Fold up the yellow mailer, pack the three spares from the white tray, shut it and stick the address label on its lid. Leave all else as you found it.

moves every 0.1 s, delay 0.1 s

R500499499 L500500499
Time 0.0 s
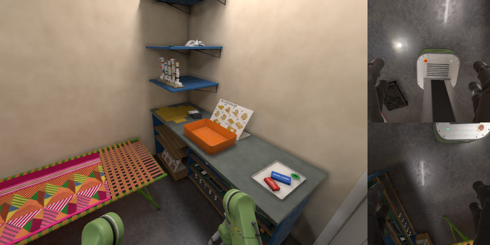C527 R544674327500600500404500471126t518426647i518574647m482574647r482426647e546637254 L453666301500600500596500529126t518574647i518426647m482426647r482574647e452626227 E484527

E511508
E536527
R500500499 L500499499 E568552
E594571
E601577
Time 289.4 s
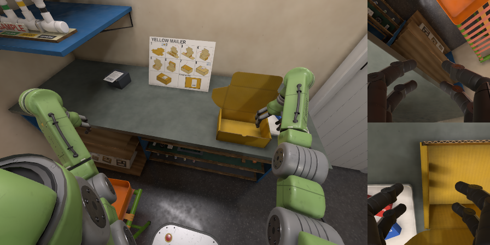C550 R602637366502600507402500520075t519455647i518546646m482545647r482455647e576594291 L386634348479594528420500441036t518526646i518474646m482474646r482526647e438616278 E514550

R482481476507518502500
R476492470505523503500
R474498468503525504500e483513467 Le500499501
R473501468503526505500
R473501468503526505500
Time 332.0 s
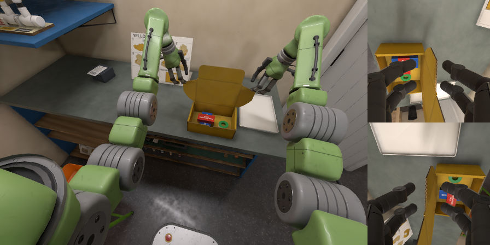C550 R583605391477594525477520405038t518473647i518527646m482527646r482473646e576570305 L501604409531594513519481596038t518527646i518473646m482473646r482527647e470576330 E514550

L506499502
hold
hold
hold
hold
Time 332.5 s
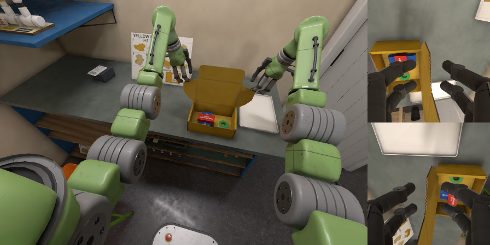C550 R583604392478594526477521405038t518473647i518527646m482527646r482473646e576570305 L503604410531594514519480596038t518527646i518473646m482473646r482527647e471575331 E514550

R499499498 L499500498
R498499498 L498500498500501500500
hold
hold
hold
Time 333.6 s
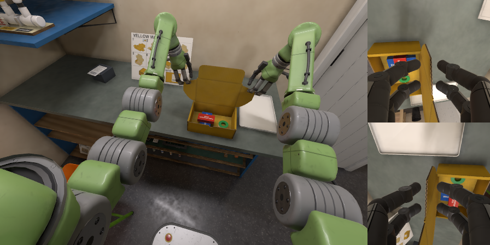C550 R581610394478594526477520405016t518485647i518517647m482516647r482483647e575574306 L505610411531594513520480596017t518516646i518484647m482483647r482516647e472579331 E514550

R496509500t500501500i500499500m500499500r500501500 L503509499t500499500i500501500m500501500r500498500
R497508500t500507497i500492497m500492497r500507497 L503507499t500499500i500503499m500503499r500496499
R497508500500503501500t500501500i500498500m500498500r500502500 L503507498500497499500t500490497i500514495m500514495r500485494
R496505494499514504500t500504498i500495498m500495498r500505498 L501505493498486497500t500481491i500526486m500527486r500473485
R495501489498527507500t500506498i500492497m500492497r500508497 L500502488495473495500t500482490i500526485m500526485r500473484
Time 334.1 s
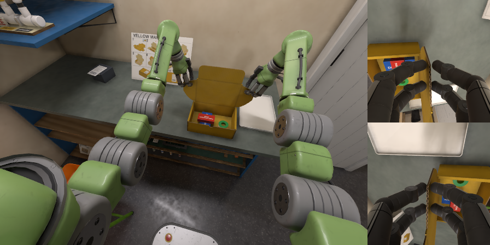C550 R580616395478594526473520406004t518491646i518510646m482510646r482490646e574578305 L506615411532594514516480597000t518508645i518493644m482493644r482507645e472583330 E514550

R493499486498533509500r500509496 L500500484494467494500t500490495i500514493m500516492r500483491
R492499487498534509500i500495498r500505498 L502500484494466493500t500497499i500504499m500507497r500493497
R490499489497534508500t500504498i500498499m500494497r500503499 L505500485494465494500i500503499m500507497r500494497
R488499491497535507500t500503499i500500501m500496498r500501500 L507500486494465494500m500509496r500493496
R486499492498535508500i500501501m500497499r500499501 L509500487494465494500t500494498
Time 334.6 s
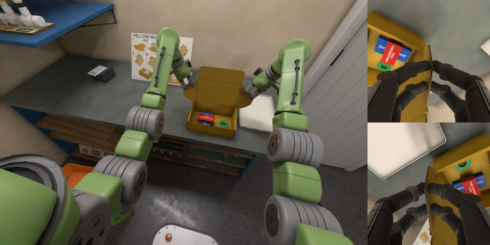C550 R576616389483592535422509439000t519491646i518507644m482509645r482493645e569587297 L507615405530592524456491589000t518510645i518495643m482492645r482507645e473593321 E514550

R486499493498534509500t500502499m500498499 L510500488494465493500m500509496
R486500495500533510500t500501500i500501500m500499500 L510500489496466491500i500502500r500493497
R486500497502533511500i500502500m500501500r500500499 L511500490498466488500
R486500498503534512500t500501500m500502501r500499500 L512500491498466487500e505514488
R486500500503533512500t500501500i500502501 L512500493497466488500t500496498m500508496r500495498e508511491
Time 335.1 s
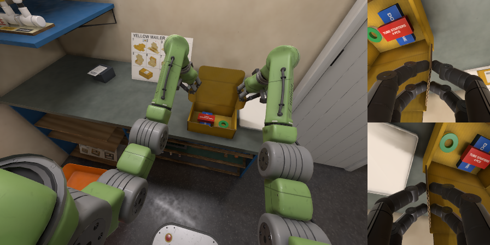C550 R570615387492590543400492497003t519490646i518509645m482509645r482491645e563592290 L512615400526590535411507546000t518509645i518494644m482492645r482507645e476598313 E514550

R486500502501533512500 L512500496495467488500t500497499i500502499m500507497r500496498
R487500504499533513500 L513499498494467488500t500498499i500501499m500506497r500497499
R488500505498533513500r500499500 L513499500492467489500m500507497
R489500505497530513500 L512499500492470490500r500498499
R493499503498519508500t500501500i500501500 L507500500495481494500i500503499m500509496r500497499
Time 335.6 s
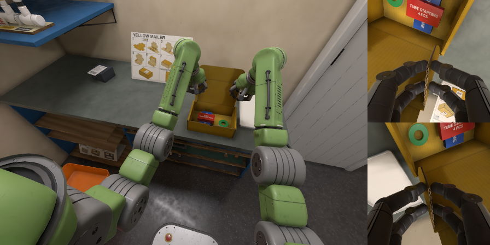C550 R563615389498589545421471554005t519489647i518510646m482511646r482490646e558589291 L519614399521590539405528485001t518510645i518493644m482491645r482507644e481595312 E514550

R497499501499507503500r500499501 L502500499498493497500t500495497i500504498m500510495r500496498
R499499499 Lt500494497i500505498m500511495r500495498
Rm500501500 Lt501493497i500505498r500494498
Rt500501499 Lt501491497i500508497m500515493r500492497
R502499497501492497500t500500499i500501500m500501500r500499500 L497500499502507503500t500496498i500504498m500508496r500496498
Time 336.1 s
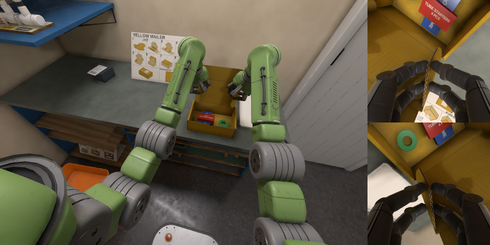C550 R562615390499590544429469563007t518489647i518511646m482511646r482489647e558588291 L520614399520590539409531474000t518510645i518494644m482491645r482506644e481595312 E514550

R507499494503479491500t500495500i500505501m500505501r500494500 L491500498506521507500t499500500i500499500m500500501r500501500
R510500493503469487500t500490500i500510500m500510500r500490500 L487500498508531510500t500502500m500499500
R511500494502466486500t500490500i500510500m500510500r500490500 L486500500508535511500t500502500i500498500m500498500r500501500
R513499496501465487500t500492500r500493500 L486499502506535511500t500503500i500498500m500498499r500502500
R514500497499464488500t500495499m500504500 L487499504505535512500t500503500i500497500m500497500r500503500
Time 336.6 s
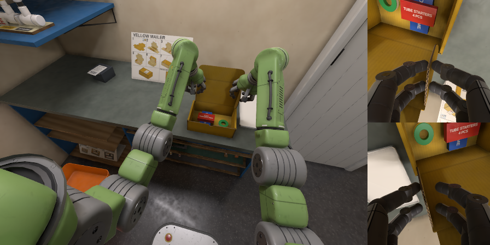C550 R567615388495589546404483523026t518478647i518520646m482520646r482479647e562592290 L515615399524589539404517521004t518511645i518492644m482490645r482508644e477598312 E514550

R514495498498467488500t500499500 L488495504504533512500t500509501i500489501m500490501r500512501
R513488496497470489500t500501500i500501500 L487488502502530511500t500509501i500488502m500490501r500512502
R510479492497478492500 L487479498501523508500i500490502m500492501
R507471488498488496500 L488472493500512504500i500494501m500495500r500505501
R513475486 L493471491499497499500t500501500
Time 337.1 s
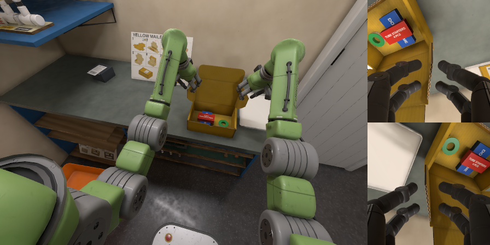C550 R573609385489592538404500472031t518477647i518523647m482523647r482477647e566584292 L508609400526592529426499567026t518522646i518480646m482479646r482521646e474590317 E514550

R527487487 L500475493498482493500m500499500r500502500
R534499491499506504500 L506479495496473490500
R529505495497515511500e519496502 L509481496495470489500e504492498
R520507498495523515500 L508481497495470489500
R512507500494526517500 L506481497496470488500
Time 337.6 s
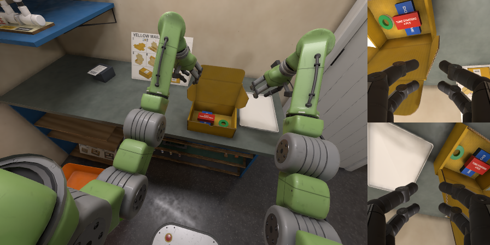C550 R586605381485592536402490484031t518477647i518523647m482523647r482477647e574580292 L510597398527590535407515534029t518522646i518478646m482477646r482523646e475584315 E514550

R506507501494526518500 L507480496496470488500
R503507501494527517500 L508481495496469488500
R503507501495527517500e508503500 L510482496496469489500
R503507501495526518500e508508502 L513483498496470489500
R504508501495526518500e508510502 L516484499496470489500
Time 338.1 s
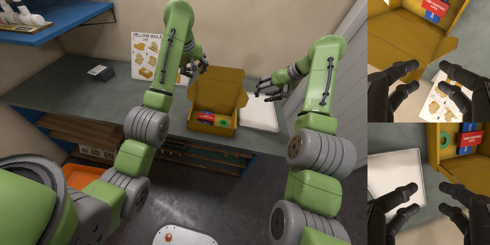C550 R589609382473589537415460534031t518477647i518523647m482523647r482477647e579579292 L514587397524587543409535478029t518522646i518478646m482477646r482523646e479578312 E514550

R503508502494526517500e507509499 L520486500496470488500e508493499
R502508501494526517500 L524487501496470488500
R502508501495526518500 L529489502496470489500
R502508501495527518500 L533490502496470489500
R503507500494527518500e503513495 L534491503496470488500
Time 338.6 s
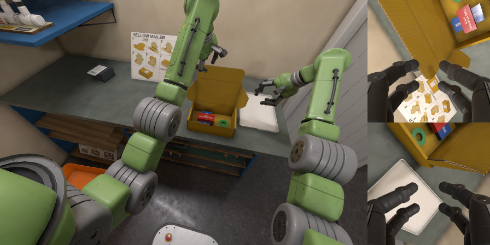C550 R591614384464583543458445572031t518477647i518523647m482523647r482477647e581583289 L527580398516587547444548432029t518522646i518478646m482477646r482523646e489569312 E514550

R503507500494526517500 L531495507497473489500
R502508501495526517500 L526503513498479492500
R500506501496520514500 L516507513499488495500
R499502500498510507500 L506504507501495497500
L500501501501499499500
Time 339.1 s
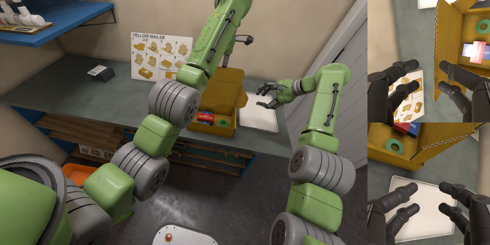C550 R592618385461576551508448585031t518477647i518523647m482523647r482477647e581588286 L540581403511587547481549415029t518522646i518478646m482477646r482523646e496560315 E514550

hold
hold
hold
Rt500497500i500503500m500503500r500497500 L498502499501501500500t500498500i500502500m500502500r500498500
Rt500492500i500508500m500508500r500491500 L497505499t500496500i500504500m500504500r500496500
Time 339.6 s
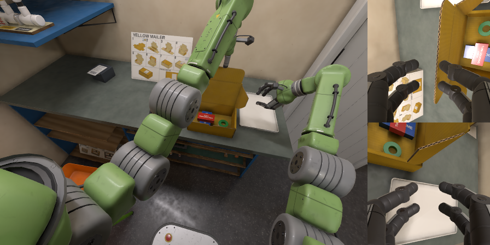C550 R592618385461576551509448585031t518477647i518523647m482523647r482477647e582588286 L541581404511587548481549415029t518522646i518478646m482478646r482523646e496561315 E514550

Rt500488500i500512500m500512500r500487500 L496505499i500504500r500496500
Ri500510500m500510500r500490500 L497504498t500496500i500504500m500504500r500496500
L498505497t500496500i500504500m500504500r500496500
L499506496t500496500i500504500m500504500r500496500
L499506497t500496500i500504500m500504500r500496500
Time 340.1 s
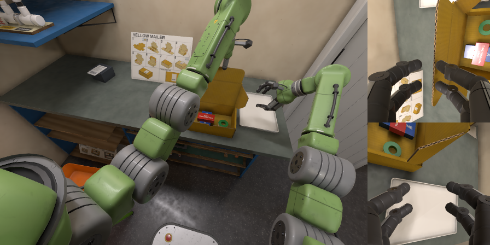C550 R592618385461576551509448585055t518465647i518535647m482535647r482465647e582588286 L540584403511587549480550416017t518516646i518483646m482483646r482517646e496565314 E514550

L498508497t500496500i500504500m500504500r500496500
L497506493501500500500t500496500i500504500m500504500r500496500
L496503487502500499500t500496500i500504500m500504500r500496500
L495502484502500499500t500496500i500504500m500504500r500496500
L495503484502500500500t500496500i500502500m500504500r500496500
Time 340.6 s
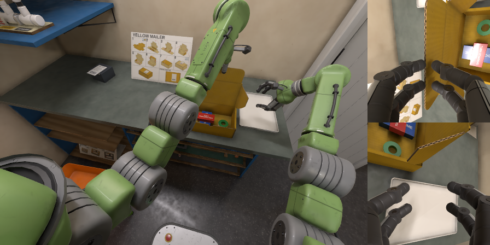C550 R592618385461576551509448585055t518464647i518536647m482536647r482464647e582588286 L539587399512585551481552417005t518510646i518489646m482489646r482511646e494571310 E514550

L495505486502500500500t500496500i500499500m500499500r500495500
L495508487t501496500r500495500
L495510487501500500500t501499500i500501500m500501500r500498500
L496512488501500500500t500496498i500511496m500511496r500493496
L496515489501500500500t500489493i500523489m500523489r500482489
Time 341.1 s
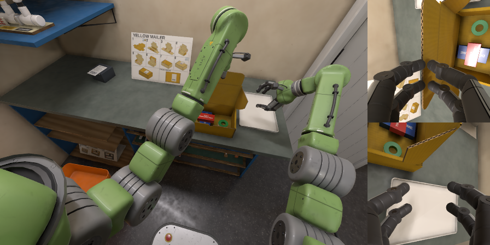C550 R592618385461576551509448585055t518464647i518536647m482536647r482464647e582588286 L538588392513583555481556420001t519505646i518487647m482488647r482506646e492579304 E514550

L496519491501500500500t500481488i500532481m500532481r500473481
L497525492502500500500t500483489i500528484m500528484r500476484
L497531494503500500500t500491495i500518492m500518492r500486492
L498536495503500500500t500484490i500527485m500527485r500477485
L498530496504500499500t500502502i500495502m500494502r500502503
